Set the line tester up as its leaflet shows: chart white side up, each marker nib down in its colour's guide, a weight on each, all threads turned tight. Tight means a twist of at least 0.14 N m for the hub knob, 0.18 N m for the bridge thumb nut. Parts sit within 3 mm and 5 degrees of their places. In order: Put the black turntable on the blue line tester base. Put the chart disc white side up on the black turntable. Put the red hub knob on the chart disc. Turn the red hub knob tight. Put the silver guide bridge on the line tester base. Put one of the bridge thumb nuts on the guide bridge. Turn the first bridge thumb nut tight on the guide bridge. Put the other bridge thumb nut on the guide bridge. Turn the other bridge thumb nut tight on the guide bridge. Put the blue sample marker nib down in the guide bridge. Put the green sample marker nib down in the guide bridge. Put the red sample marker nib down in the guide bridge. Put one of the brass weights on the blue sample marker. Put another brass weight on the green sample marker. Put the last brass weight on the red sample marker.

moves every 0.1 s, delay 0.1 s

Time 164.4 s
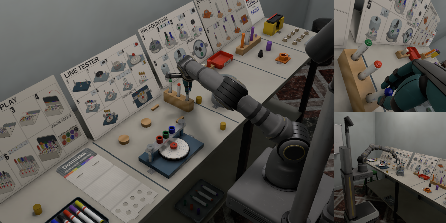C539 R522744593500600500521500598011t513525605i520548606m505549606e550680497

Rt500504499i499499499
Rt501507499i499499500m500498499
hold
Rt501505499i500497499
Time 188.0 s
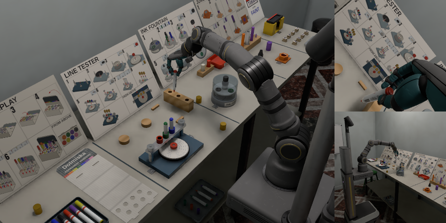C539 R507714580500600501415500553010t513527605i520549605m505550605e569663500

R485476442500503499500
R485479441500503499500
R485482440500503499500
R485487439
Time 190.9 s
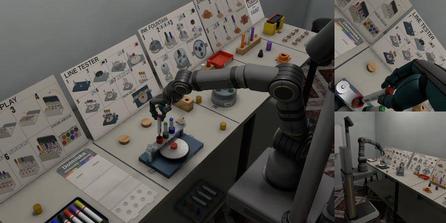C539 R493722519504600499423503564010t513527605i520549605m505550605e583655475

R500512501
R500509501
R500507500
R500506501
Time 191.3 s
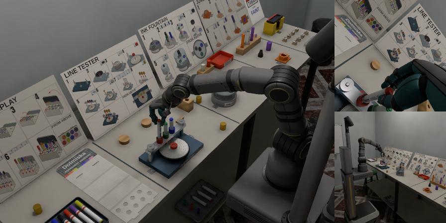C539 R492727519505600498423505564010t513527605i520549605m505550605e580655474

R500504501
hold
hold
hold
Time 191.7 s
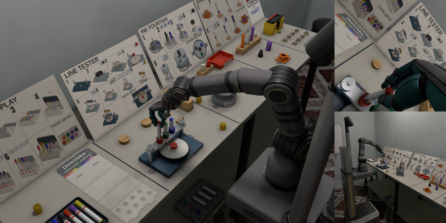C539 R492729519505600498423505563010t513527605i520549605m505550605e580656474

hold
R501505501
R501511501
R501517501
R500517501
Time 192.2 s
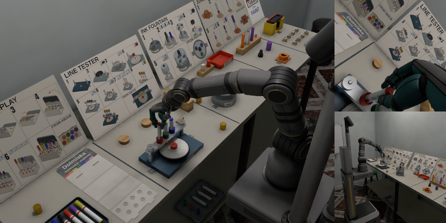C539 R493731519505600498423505564010t513527605i520549605m505550605e579656474

R500514501
R500509501t500502499i500499500m500499500
Rt500501500
Rt500499500i500501500m500501500
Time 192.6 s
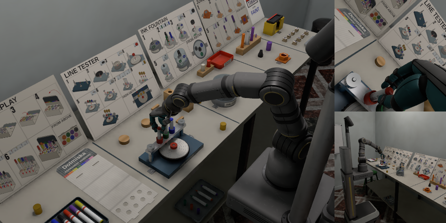C539 R492736519505600498423505564010t513527604i520549606m505550605e577657473

Rt500498500i500501500
Rt500498500i500502500m500503500
Rt500497500i500503500m500503500
Rt500495500i500507500m500506500
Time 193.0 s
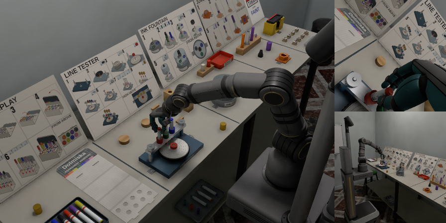C539 R492736519505600498423505563014t513525605i520551606m505552605e577657473

Rt500496500
hold
hold
hold
hold
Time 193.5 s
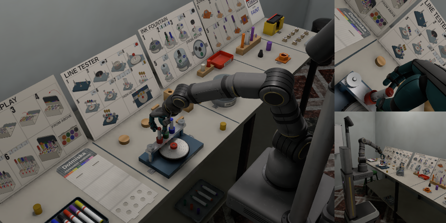C539 R492736519505600498423505563024t512521605i520557606m505557605e577657473

hold
R500489501
R501479503t500498500i500502500m500502500
R507475513500503500500t500493500i500507500m500507500
R514479526500507500500
R521486542500511500500
